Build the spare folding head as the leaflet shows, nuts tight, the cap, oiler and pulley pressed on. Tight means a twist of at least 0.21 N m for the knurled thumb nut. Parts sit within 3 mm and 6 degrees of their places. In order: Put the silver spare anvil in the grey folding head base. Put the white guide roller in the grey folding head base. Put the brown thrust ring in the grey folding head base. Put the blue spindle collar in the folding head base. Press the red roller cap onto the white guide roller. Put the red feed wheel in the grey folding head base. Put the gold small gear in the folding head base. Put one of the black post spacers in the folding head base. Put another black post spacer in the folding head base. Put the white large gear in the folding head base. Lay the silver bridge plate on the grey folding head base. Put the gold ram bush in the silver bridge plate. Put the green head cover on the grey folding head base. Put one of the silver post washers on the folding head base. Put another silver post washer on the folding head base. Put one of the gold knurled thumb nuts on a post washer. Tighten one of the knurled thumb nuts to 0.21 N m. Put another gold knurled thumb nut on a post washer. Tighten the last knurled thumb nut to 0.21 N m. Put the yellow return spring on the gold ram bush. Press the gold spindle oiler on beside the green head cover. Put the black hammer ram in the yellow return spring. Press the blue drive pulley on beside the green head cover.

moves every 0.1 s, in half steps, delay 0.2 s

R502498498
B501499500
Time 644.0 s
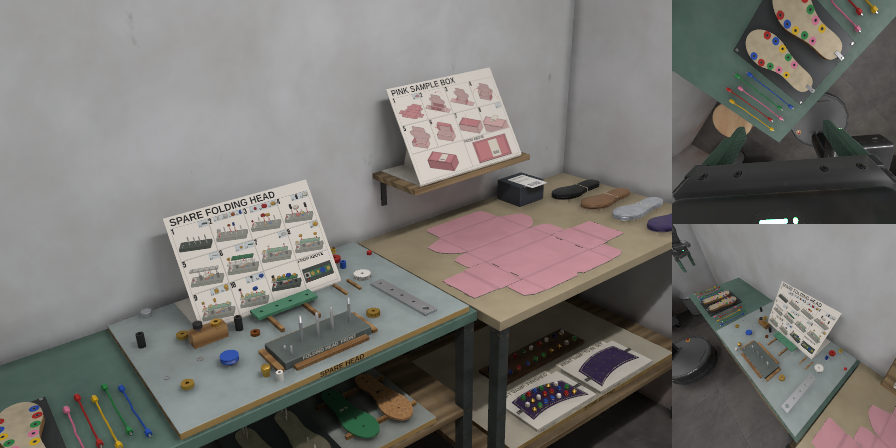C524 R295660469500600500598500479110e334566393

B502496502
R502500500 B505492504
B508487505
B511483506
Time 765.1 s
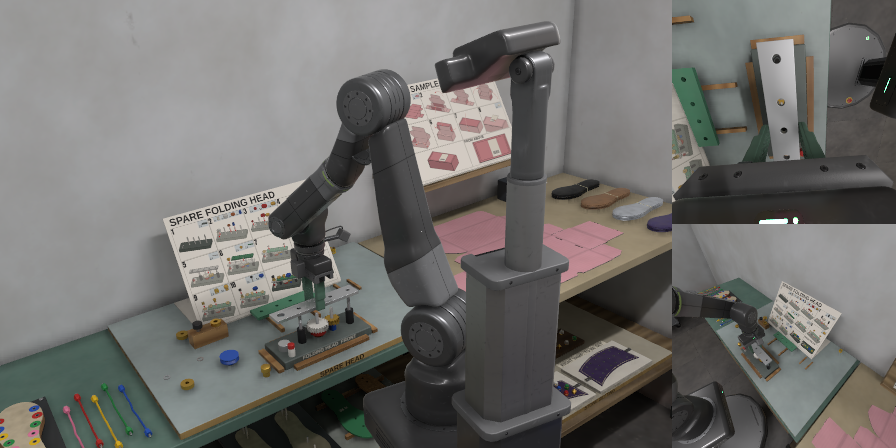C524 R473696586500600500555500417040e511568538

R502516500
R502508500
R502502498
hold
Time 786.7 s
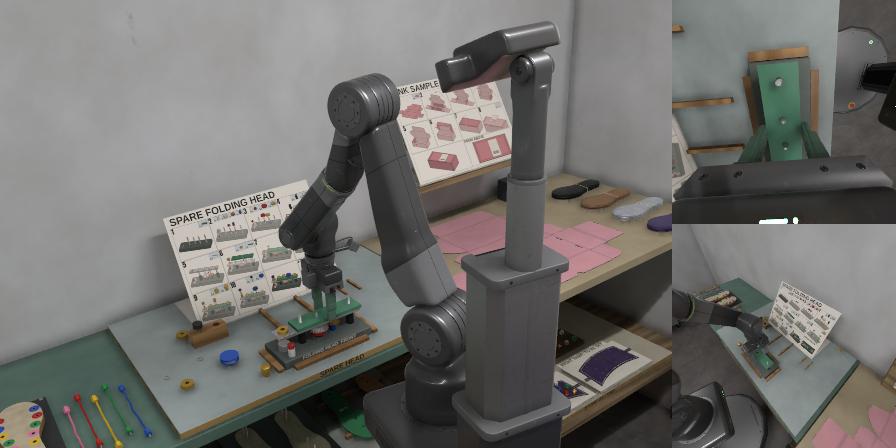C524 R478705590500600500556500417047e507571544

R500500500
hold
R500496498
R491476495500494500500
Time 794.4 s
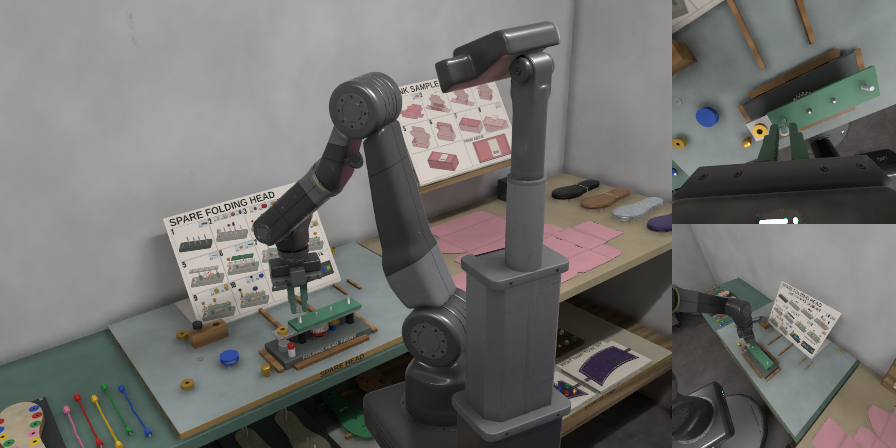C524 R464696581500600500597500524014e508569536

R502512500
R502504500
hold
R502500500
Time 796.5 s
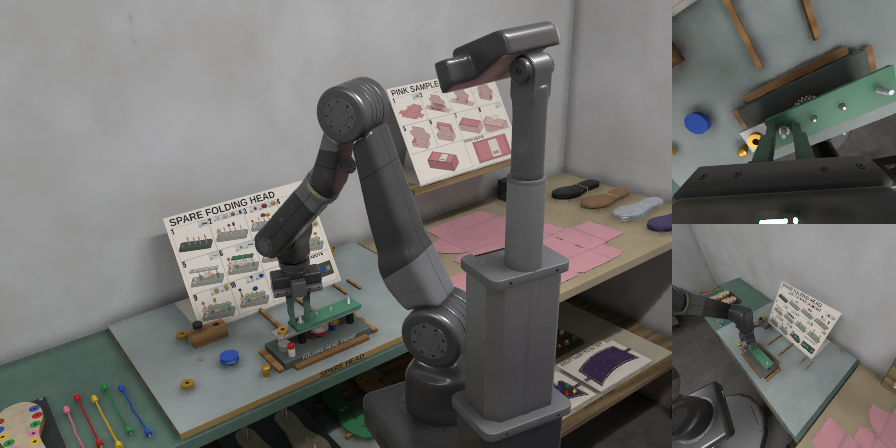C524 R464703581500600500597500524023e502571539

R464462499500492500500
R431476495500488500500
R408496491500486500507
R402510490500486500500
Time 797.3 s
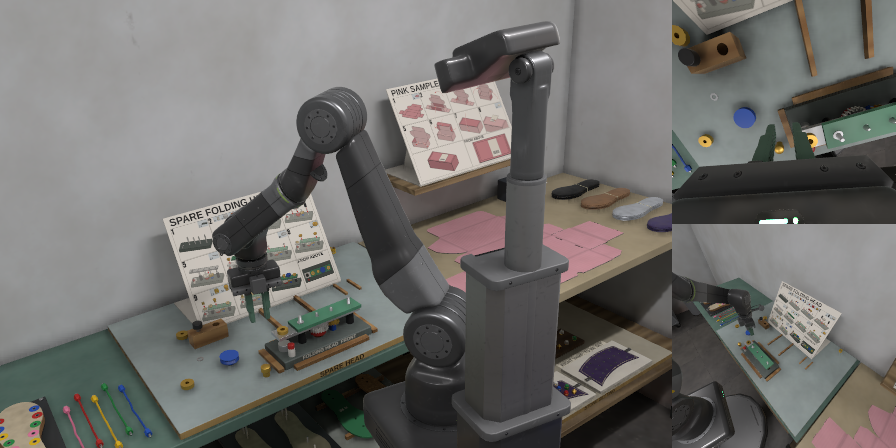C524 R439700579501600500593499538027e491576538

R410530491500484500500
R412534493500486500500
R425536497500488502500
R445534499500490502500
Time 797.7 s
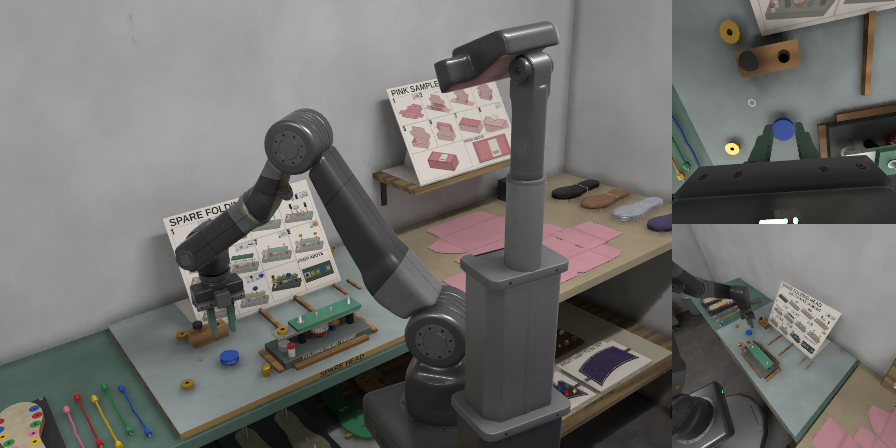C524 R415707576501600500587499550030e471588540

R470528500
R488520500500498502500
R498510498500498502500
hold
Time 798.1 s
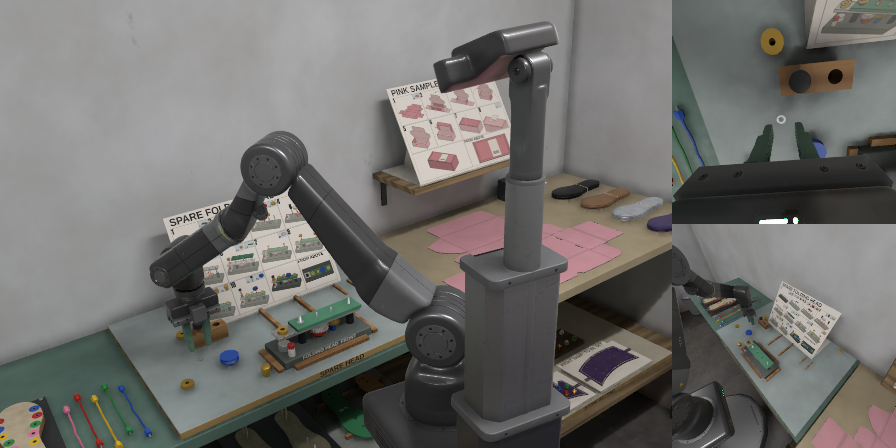C524 R405714576501600500584499555030e465594540

R502498500
hold
hold
hold
hold
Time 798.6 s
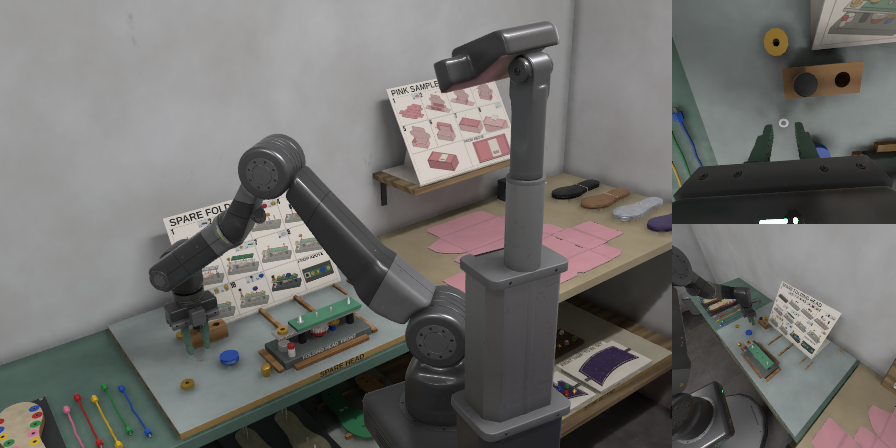C524 R404716576500600500583500556030e464595541

hold
R504518498
R503534496
R501532496
R502518498
R502506500
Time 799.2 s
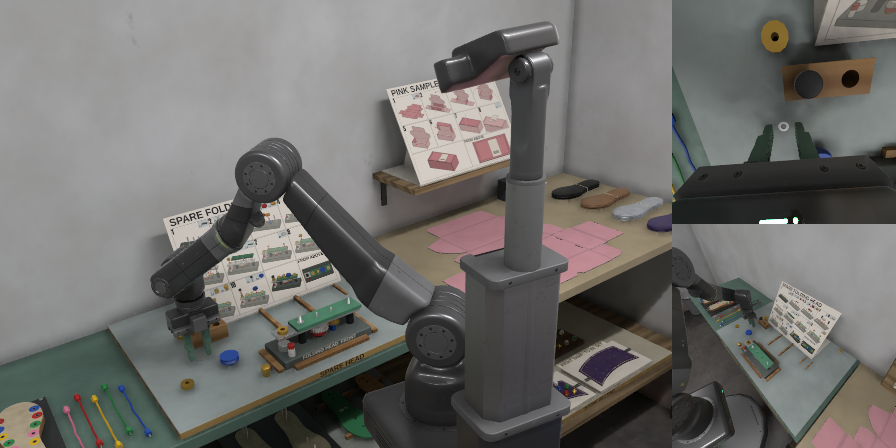C524 R404721575500600500583500556030e462597541

R502502500500500500482
hold
hold
hold
hold
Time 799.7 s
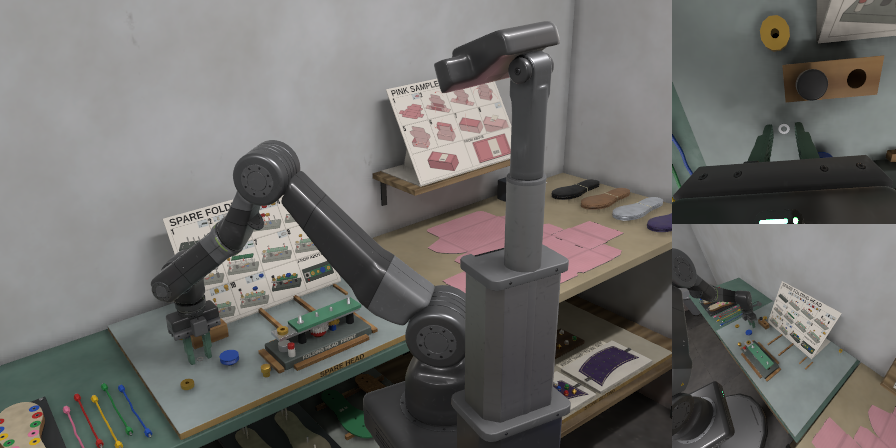C524 R404722575500600500583500556030e461598541

hold
hold
hold
R516480502
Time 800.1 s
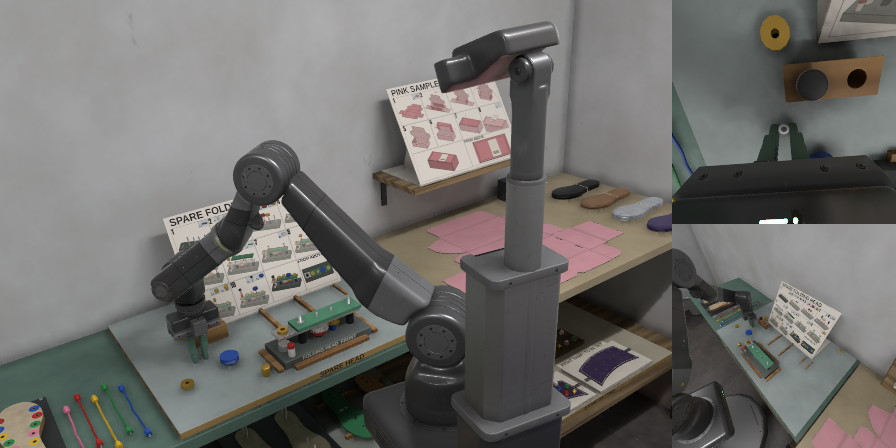C524 R404722575500600500583500556014e461598541

R533458508
R560446515
R583450520
R594454523
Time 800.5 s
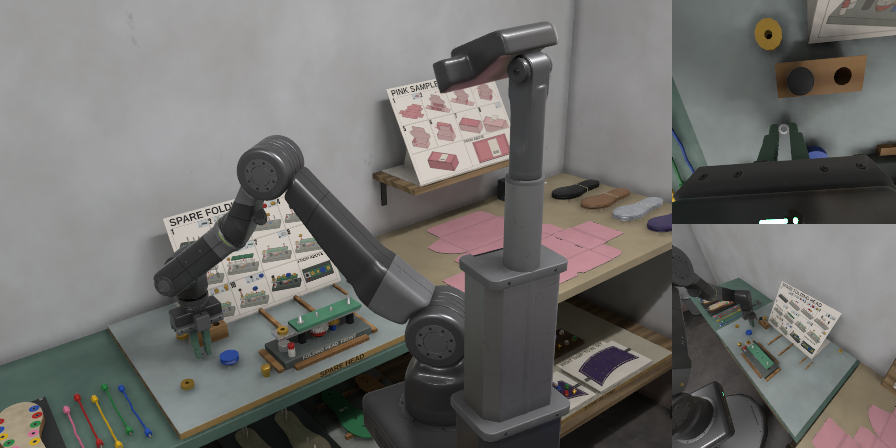C524 R409716577500600500583500556014e468592541

R596460524
R596462524
R596464526
R596464526
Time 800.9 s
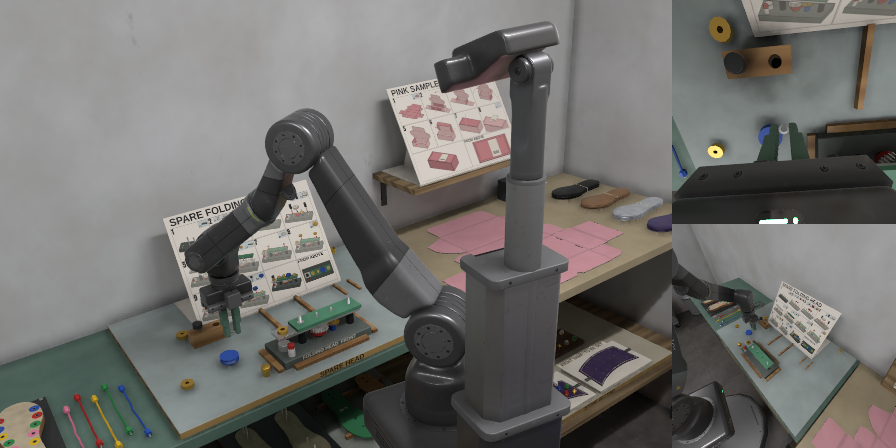C524 R426708581500600500583500556014e479583542

R598466526
R598468526
R598470526
R598472524
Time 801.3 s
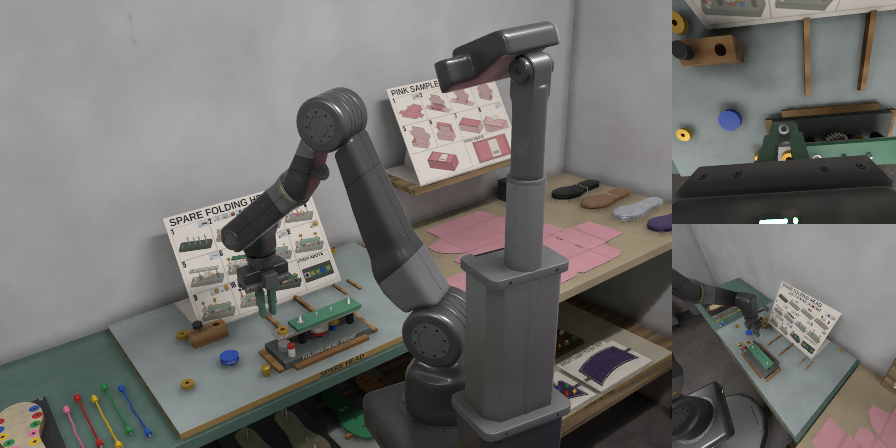C524 R448700587500600500583500556014e494575543

R600474524
R600480526
R600486526
R590496523
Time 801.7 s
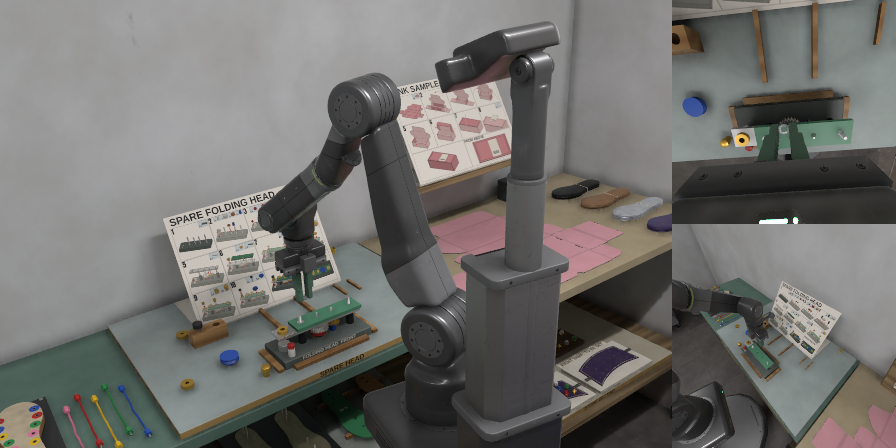C524 R469694593499600500583500556014e509569541

R575506517
R550514512
R527518505
R510514501
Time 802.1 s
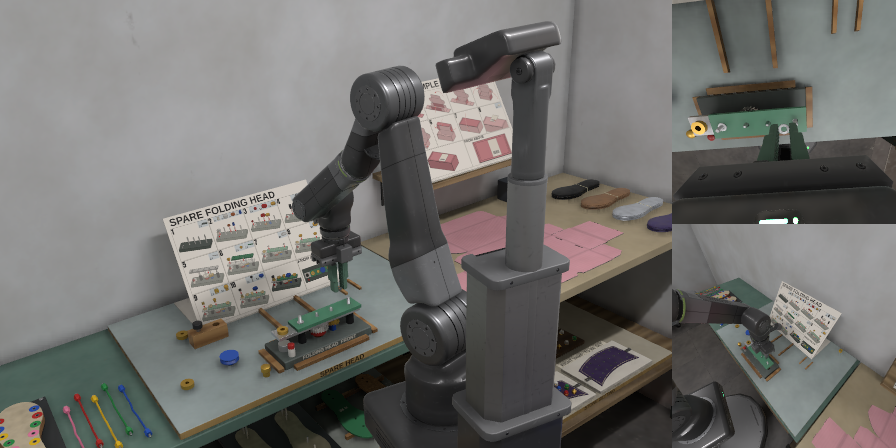C524 R490693599499600500583500556014e518567542

R502506502
hold
hold
hold
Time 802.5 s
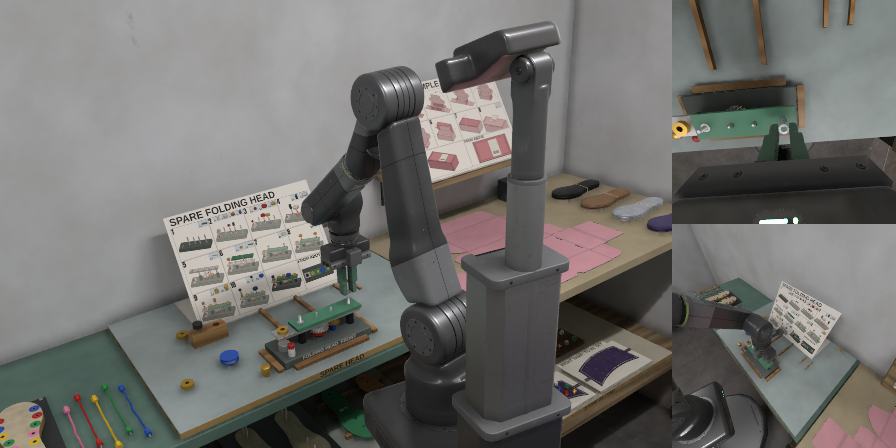C524 R492696599500600500583500556014e517568543

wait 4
R501510496
R501520496
R502518498
R502512498
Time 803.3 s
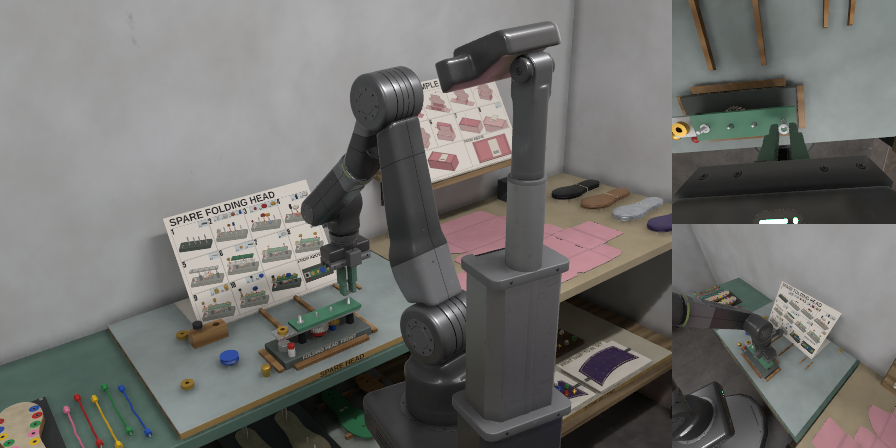C524 R492697599500600500583500556014e517568544

hold
hold
hold
R502510500
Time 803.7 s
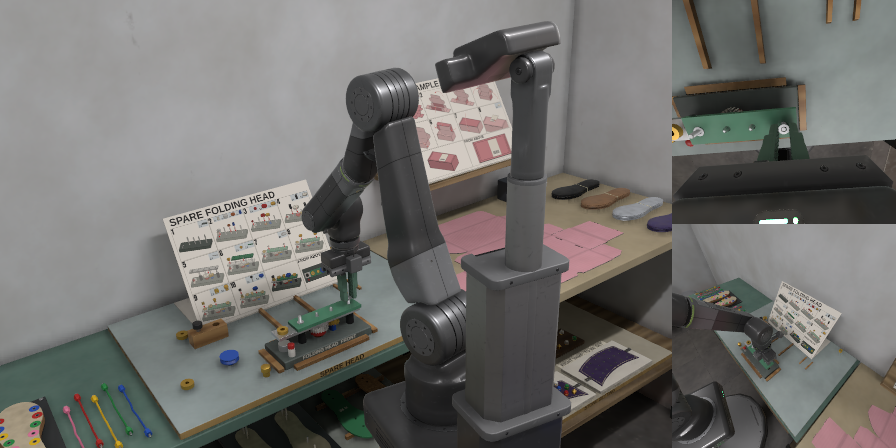C524 R492700599500600500583500556014e515569546

R502518500
R502518500
R500510500
R502504500
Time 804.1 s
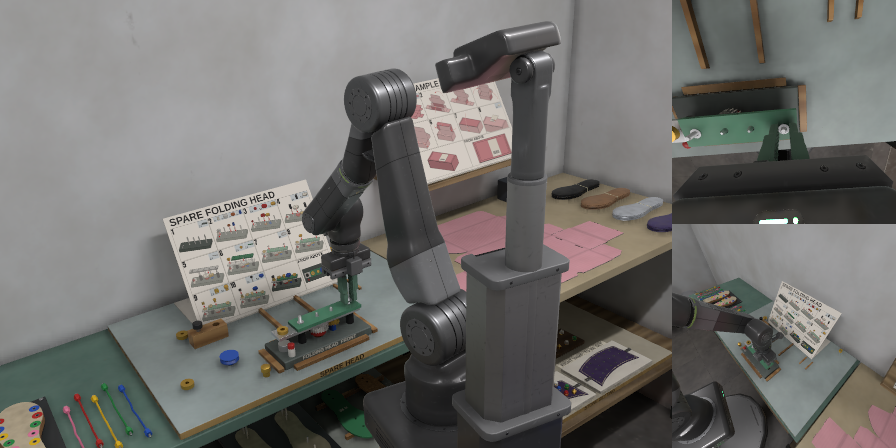C524 R492703599500600500583500556014e513570548

hold
hold
R502502498500500500509
hold
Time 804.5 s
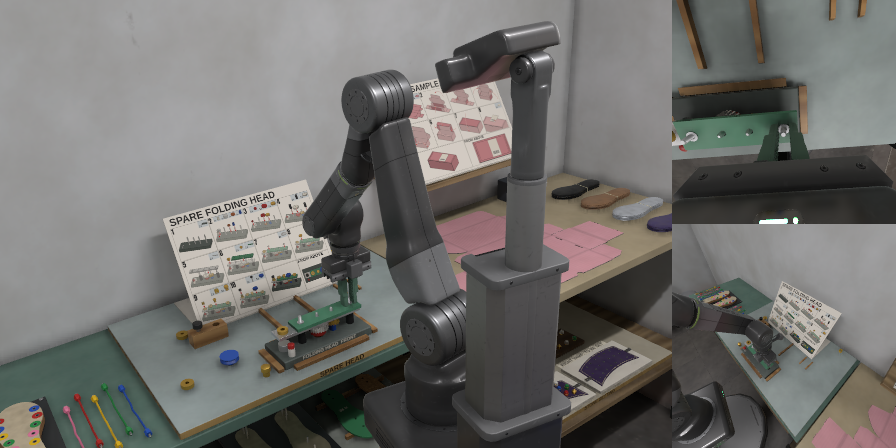C524 R492703599500600500583500556014e513570548

hold
hold
hold
hold
R496488497
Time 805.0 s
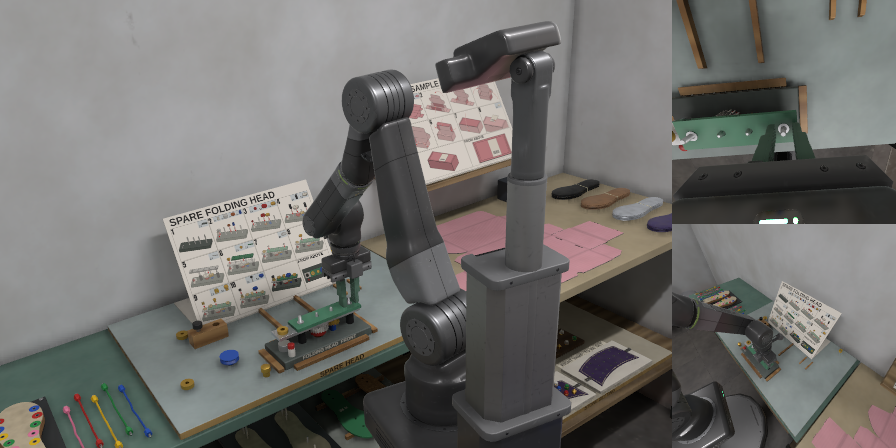C524 R492703599500600500583500556023e513570548

R485464492
R461454481500498500500
R433462464500494500500
R413478452500488500521
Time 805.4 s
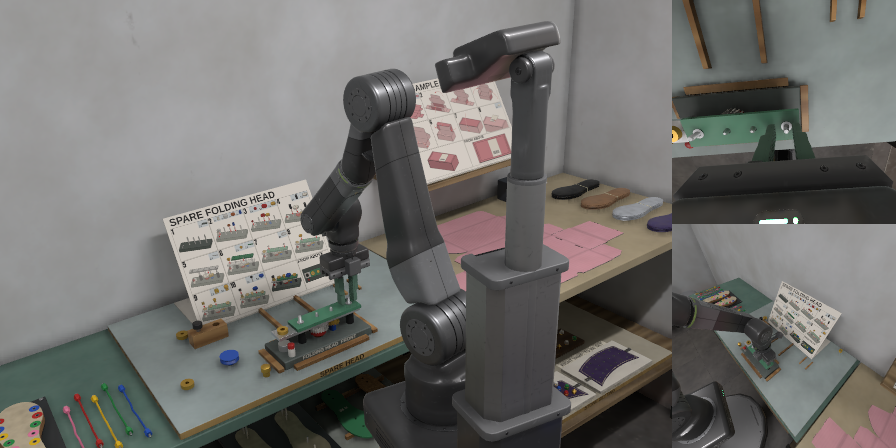C524 R491700598500600500583500556023e515569545

R407494449500480500500
R407504449500474500500
R409510447498472500500
R409512447498470502500
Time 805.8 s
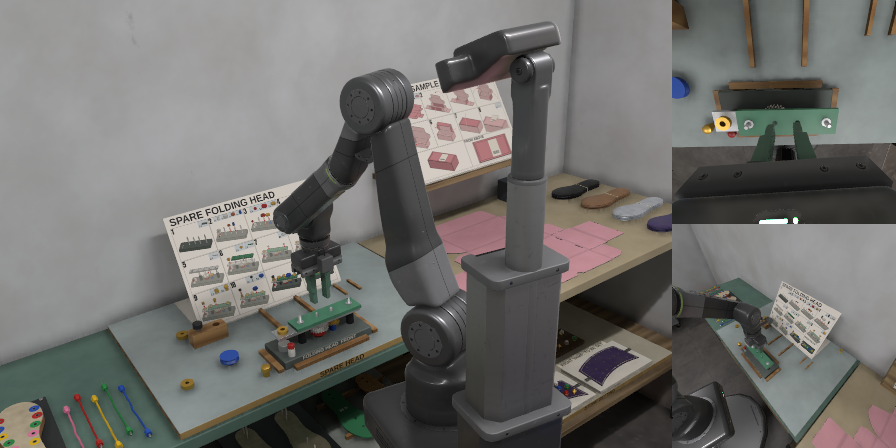C524 R473695589500600501578499563036e511568539

R409516449498468502500
R409518449500468502500
R407518447500468500500
R409518447498466500500
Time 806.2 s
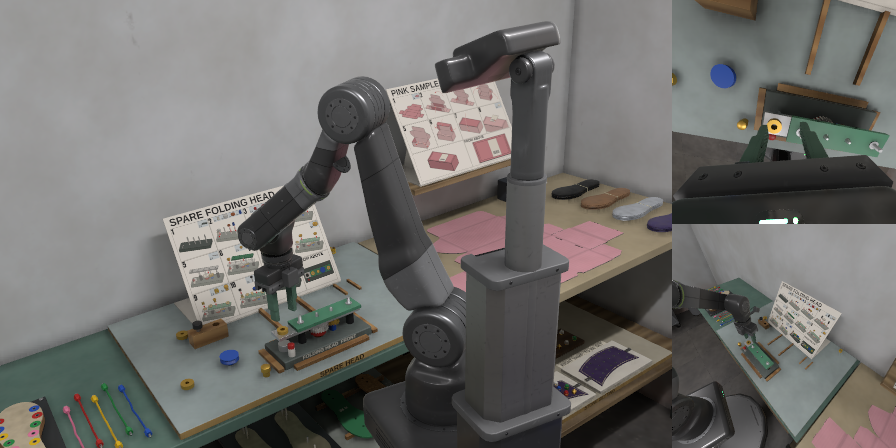C524 R453697577500600500561500579044e501571536

R411518449498466502500
R411518449500468502500
R409518449500470502500
R411520449498472502500
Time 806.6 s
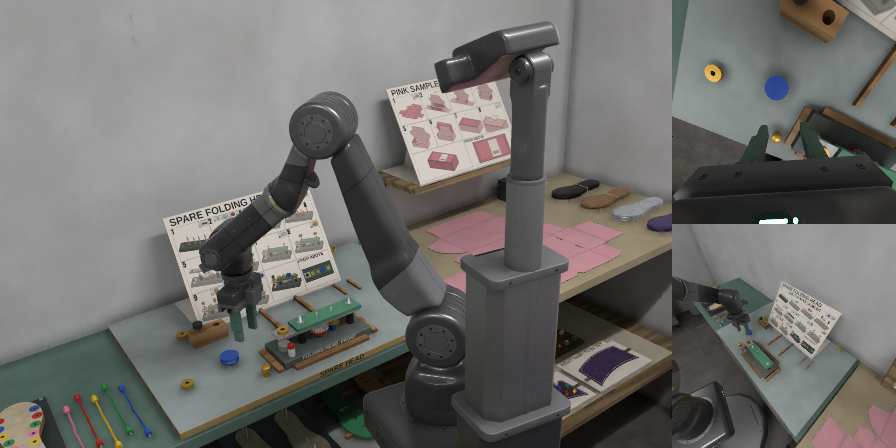C524 R432702566501600500539500592044e488576533

R413520450498472500500
R422522457500476500500
R439528467500482502500
R461526479500486502500
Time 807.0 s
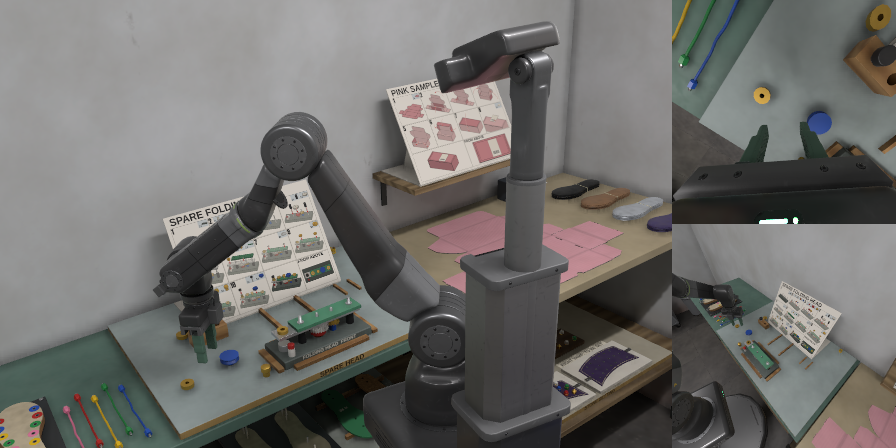C524 R412706554501600500518500598044e474584528

R483520492
R496512499500496502500
hold
R504500500
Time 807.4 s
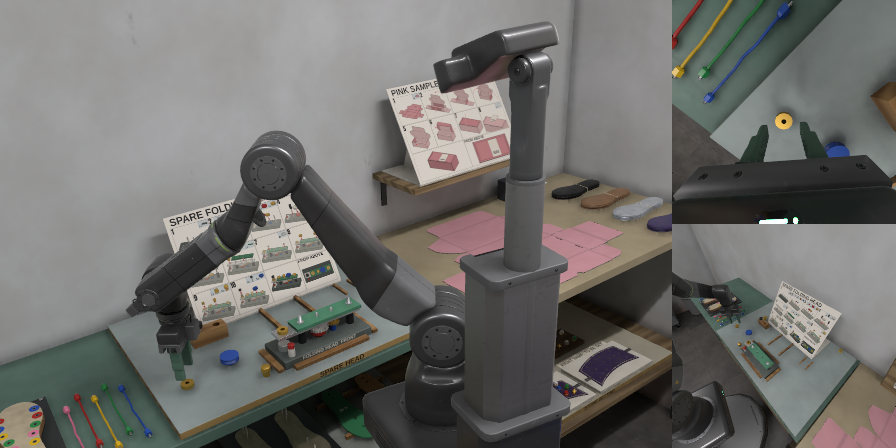C524 R402712549500600500507500600044e466590526

hold
hold
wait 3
R502514500
R502530500
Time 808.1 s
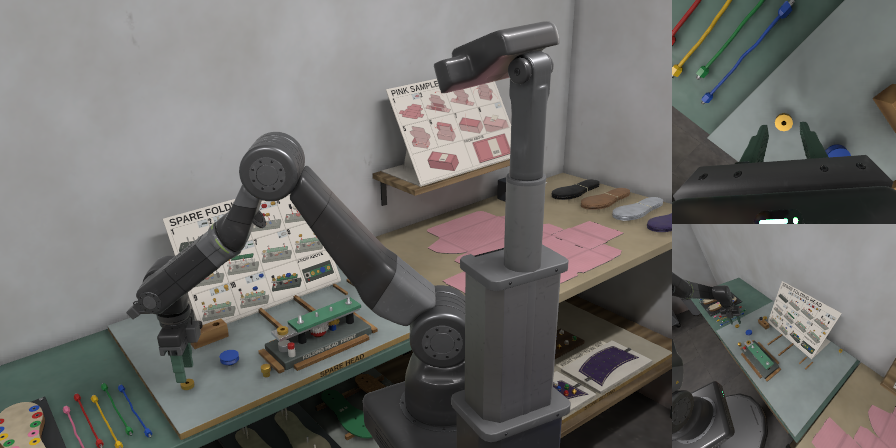C524 R402713549500600500506500600044e466590526

R502536500
R504532500
R502522500
R502510500
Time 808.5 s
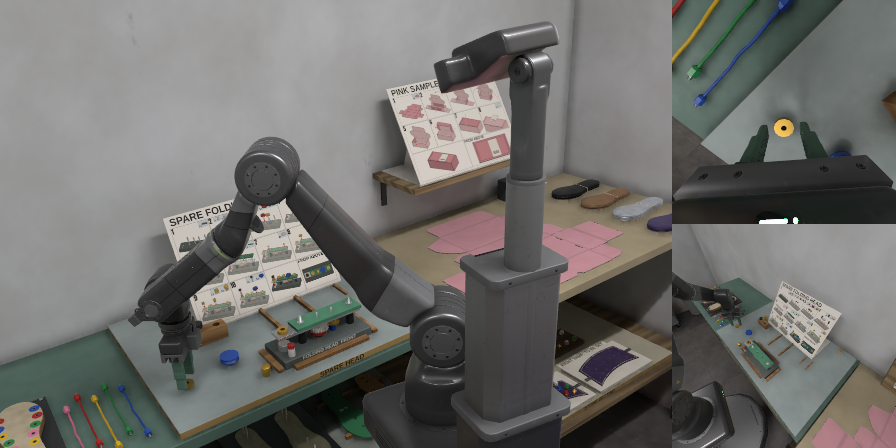C524 R402718549500600500506500600044e463593526

R502504500
hold
hold
R502498500500500500460
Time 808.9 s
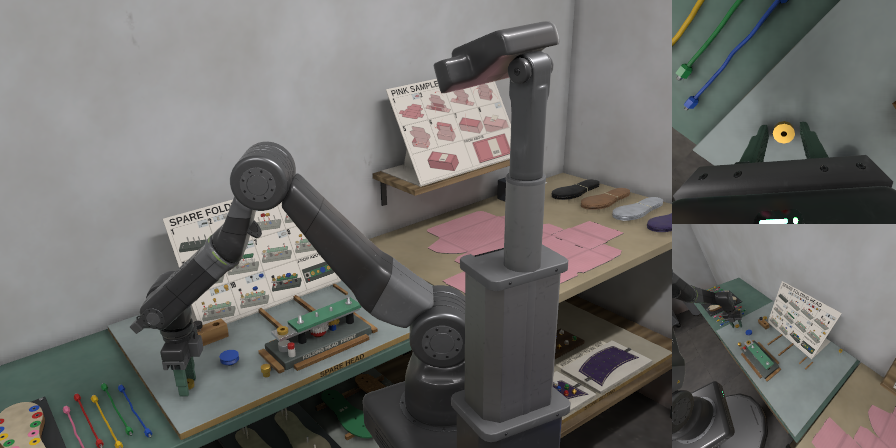C524 R402722549500600500506500600044e461595526

R502498500500500500460
R502498500500500500460
R502498500500500500464
hold
hold
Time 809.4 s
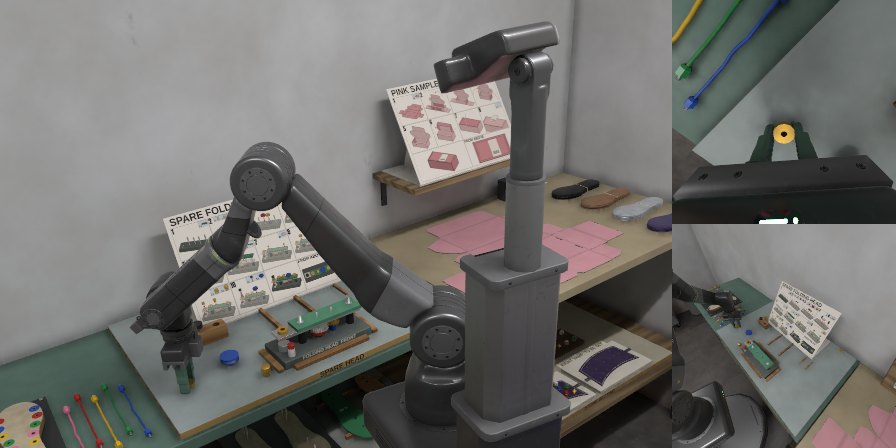C524 R403722549500600500506500600027e461595526

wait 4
R510476503500494500500
R521452509500488500500
R543440521500480500500
R562440529500474500500
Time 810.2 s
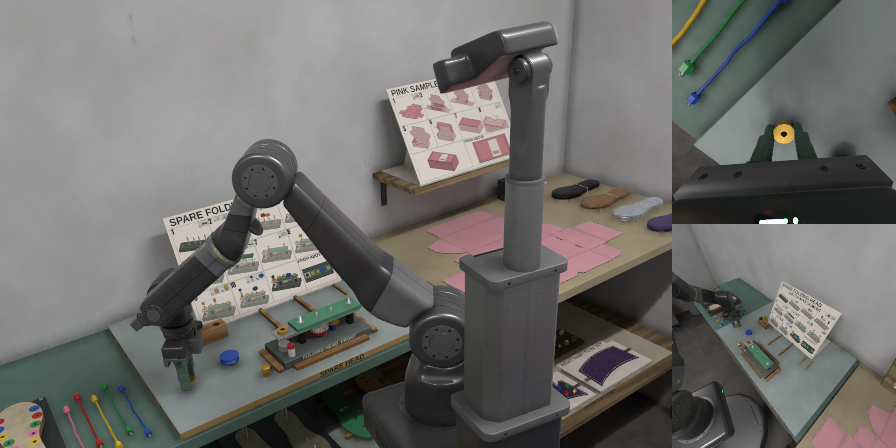C524 R404718549500600500503500600027e463593526

R573442535500470500500
R577448537500468500500
R577456539500466498500
R575460539500466498500
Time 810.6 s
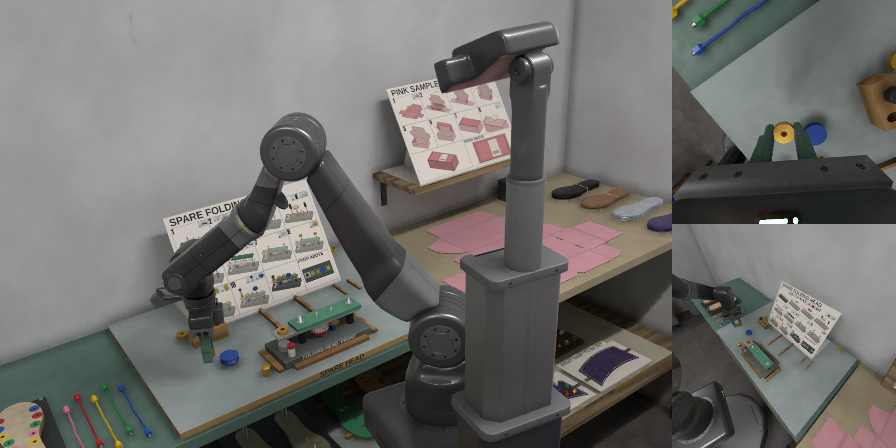C524 R417706556499600500482500598027e476583529

R575462539500466500500
R577466539500466500500
R580470540502466500500
R582474542502468500500
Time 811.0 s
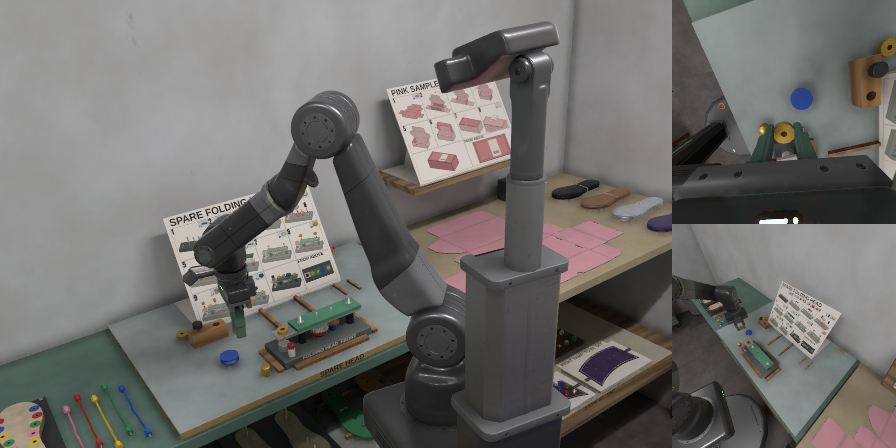C524 R434697565499600500457500590027e490575531

R586478542500468500500
R586486542500468498500
R577498537502474498500
R562510529502480500500
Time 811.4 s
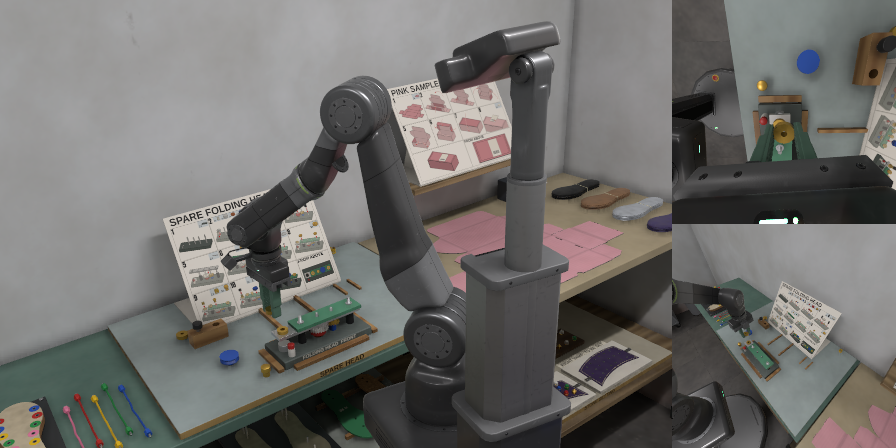C524 R452692575499600500436500577027e503570533

R540516517500486500500
R521516509500492500500
R508512503500496498500
hold
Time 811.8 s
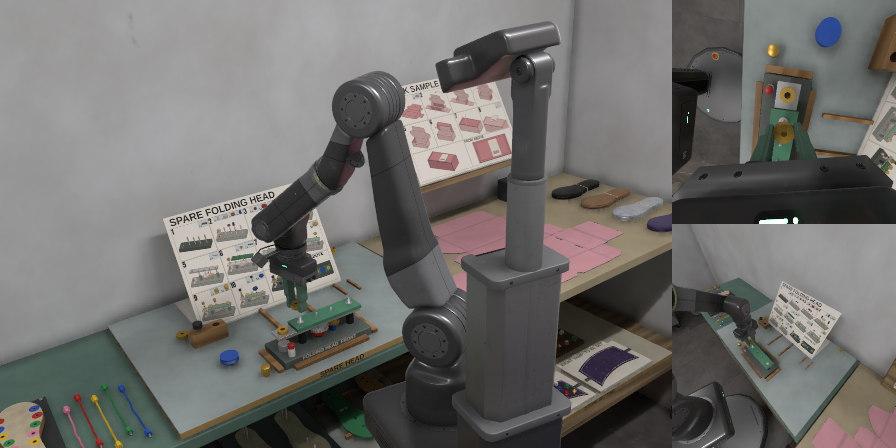C524 R463694580499600500426500567027e509568535

R502500500
R502500500
hold
hold
hold
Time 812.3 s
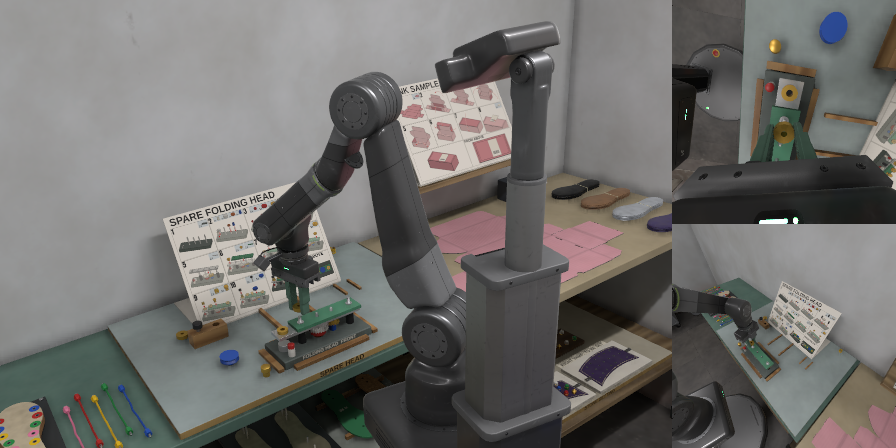C524 R464696581500600500425501566027e508569536

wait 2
R502510500
R502520500
R500520500
R502516498
R502514498500498502500
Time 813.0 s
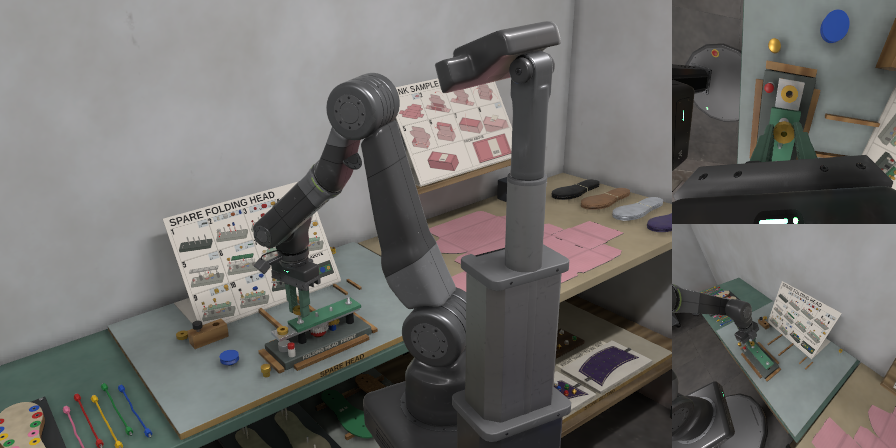C524 R464699581500600500425501566027e505570538

R502510500
R502506500
hold
hold
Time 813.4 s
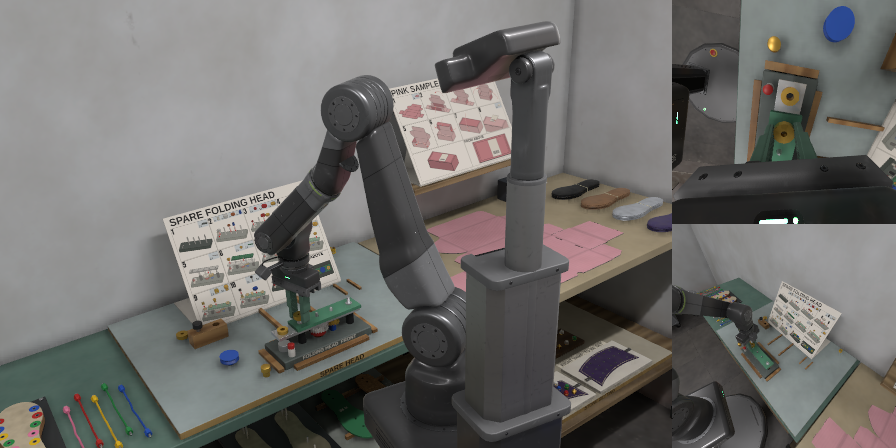C524 R464701580500600500425500566027e504570538

R502500500500522500500
R502500500500548500500
R502500500500572500500
R502500500500592500500
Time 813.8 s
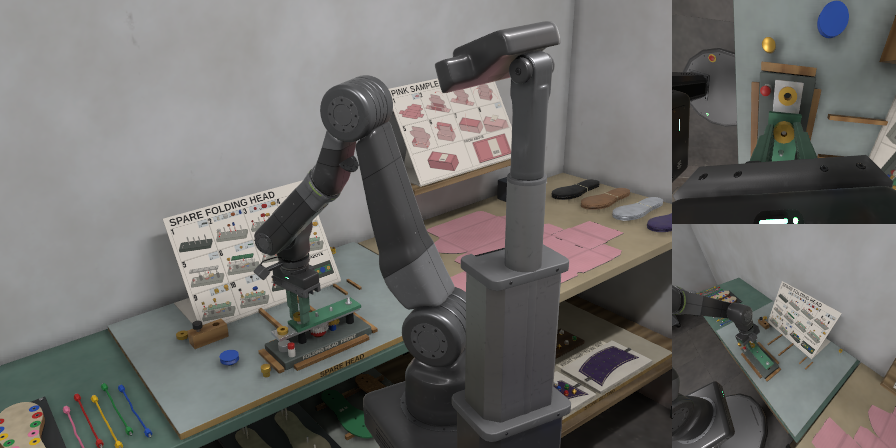C524 R464702580500600500437500578027e504570538

R502500500500600500500
R502500500500602500500
R502500500500602500500
R502500500500602500500
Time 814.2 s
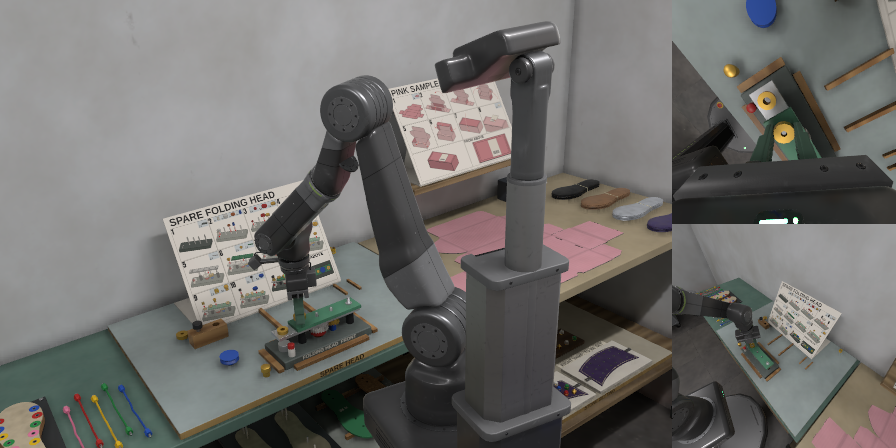C524 R464702580500600500496500600027e504570538

R502500500498602500500
R502500500498602500500
R502500500500602500500
R502500500500602500500
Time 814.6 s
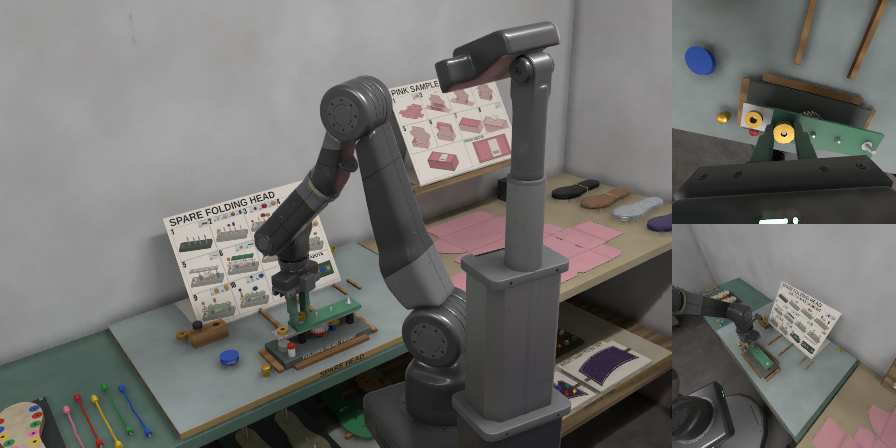C524 R464702581500600500568500573027e503570538

R502500498500602500500
R502500498500602500500
R502500500500602502500
R502500500500602502500
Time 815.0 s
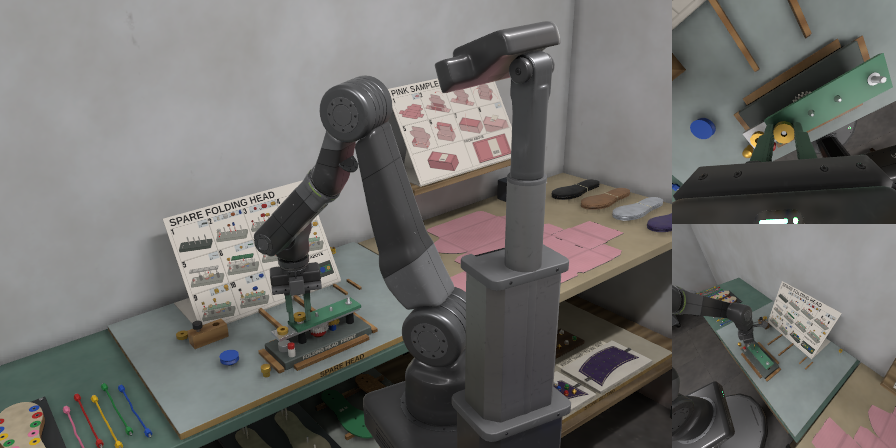C524 R464702581500600500600500504027e503571538

R502500500500602500500
R502500500500602500500
R502500500500602502500
R502500500500602502500
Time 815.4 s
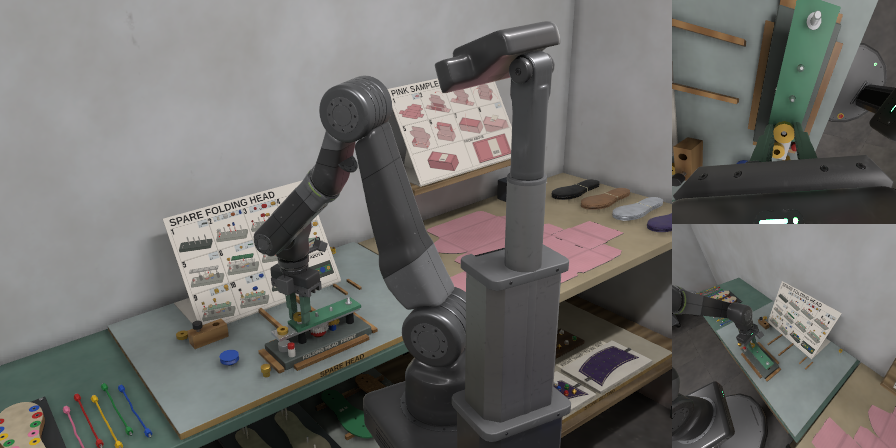C524 R464702580500600500574500433027e503571538

R502500500500602500500
R502500500500600500500
R502500500500582502500
R502500500500558500500
